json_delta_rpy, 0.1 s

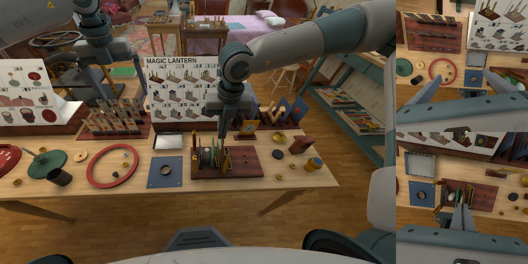R 458 -118 203, 0 -1 -100, -5 -100 1, 5. L 584 219 308, 0 0 -100, 18 -98 0, 128. Base. Camera 134 -6 607, 65 -5 -76, -8 -100 0

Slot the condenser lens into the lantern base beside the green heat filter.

{"right": {"position": {"x": -0.2, "y": -0.8, "z": -2.4}, "grip": 0.00}, "left": {"position": {"x": -0.3, "y": -0.1, "z": 0.2}}}
